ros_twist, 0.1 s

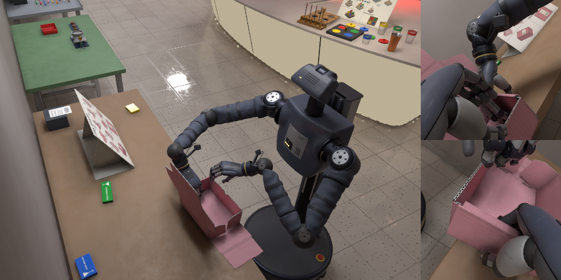R 536 -127 817, -16 -1 -99, -9 100 1, 7, tips 16 38 123, 21 60 125, 4 60 123, -12 66 121, -27 61 109. L 454 -80 915, 39 -31 -87, -67 55 -50, 40, tips 15 -16 125, 21 -71 126, 4 -71 125, -13 -72 122, -27 -75 109. Base. Camera 1040 853 2045, -38 -67 -64, -88 48 3

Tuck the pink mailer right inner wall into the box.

right_twist: {linear: {x: 0.000, y: 0.000, z: 0.000}, angular: {x: 0.00, y: 0.00, z: 0.00}}
right_gripper: {position: 0.003}
right_thumb: {thumb_x: 0.000, thumb_y: 0.000, thumb_z: 0.000}
right_index: {index_x: 0.000, index_y: 0.000, index_z: 0.000}
right_middle: {middle_x: 0.000, middle_y: 0.000, middle_z: 0.000}
right_ring: {ring_x: 0.000, ring_y: 0.000, ring_z: 0.000}
right_little: {little_x: 0.000, little_y: 0.000, little_z: 0.000}
left_twist: {linear: {x: 0.006, y: -0.043, z: -0.019}, angular: {x: -0.09, y: -0.12, z: 0.26}}
left_gripper: {position: 0.031}
left_thumb: {thumb_x: 0.000, thumb_y: 0.000, thumb_z: 0.000}
left_index: {index_x: 0.000, index_y: 0.000, index_z: 0.000}
left_middle: {middle_x: 0.000, middle_y: 0.000, middle_z: 0.000}
left_ring: {ring_x: 0.000, ring_y: 0.000, ring_z: 0.000}
left_little: {little_x: 0.000, little_y: 0.000, little_z: 0.000}
cmd_vel: {linear: {x: 0.000, y: 0.000}, angular: {z: 0.00}}
